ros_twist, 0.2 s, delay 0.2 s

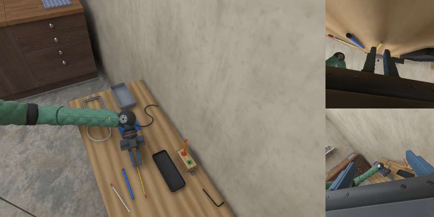R 509 -368 553, 61 79 -7, 75 -60 -28, 110. L 679 41 29, -13 -81 -57, 99 -16 0, 17. Camera 520 -444 956, 34 58 -74, 88 -46 3

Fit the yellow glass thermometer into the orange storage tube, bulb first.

right_twist: {linear: {x: 0.000, y: 0.000, z: 0.000}, angular: {x: 0.00, y: 0.00, z: 0.00}}
right_gripper: {position: 0.110}
left_twist: {linear: {x: -0.004, y: -0.003, z: -0.022}, angular: {x: 0.00, y: 0.00, z: 0.00}}
left_gripper: {position: 0.017}
